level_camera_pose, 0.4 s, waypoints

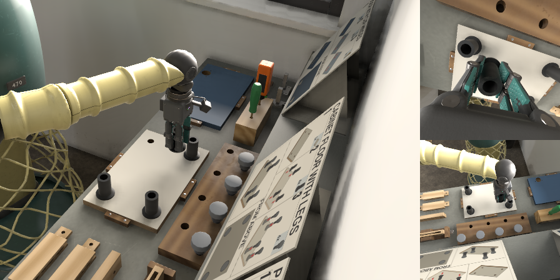R -24 782 945, 1 100 0, -38 0 -92, 30. Camera 894, 5 63 77, 100 -9 0
R494696486501600500462500408030

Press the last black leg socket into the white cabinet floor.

R484700505501600500462500408000
